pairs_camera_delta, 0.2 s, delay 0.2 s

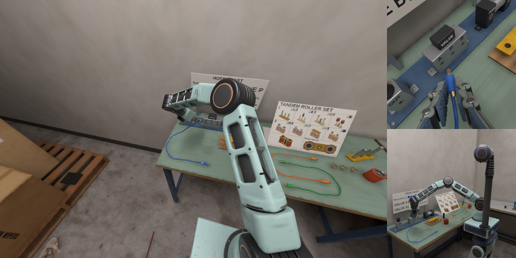R 24 -59 854, 49 23 84, 67 51 -53, 14. Base. Head 14 45. Camera 716, 0 -71 -70

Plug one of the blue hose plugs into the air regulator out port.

position x=-67 y=-16 z=+39 rotation rx=-0.1 ry=-18.4 rz=-17.4 grip=-14 | base forward=+0 left=+0 turn_left=+0.0 | head pan=-0.1 tilt=+0.0
